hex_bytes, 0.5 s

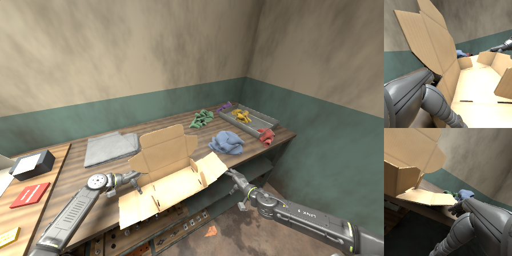R 182 601 362, -35 85 40, -17 -47 86, 81, tips 13 -10 103, 18 89 104, 3 89 106, -10 90 102, -24 88 86. L -221 583 352, 62 78 -1, -47 36 -81, 81, tips 14 12 103, 17 -83 106, 3 -90 105, -10 -90 102, -24 -88 86. Base. Head -13 36. Camera 1413, 0 59 81, 100 0 0

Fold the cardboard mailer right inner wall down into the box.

BB69056E671696E7F400080080080080380C8048008008008008008008008008007FC7FE802800800800000813800802808817805800800800800800800800800800800800800800800
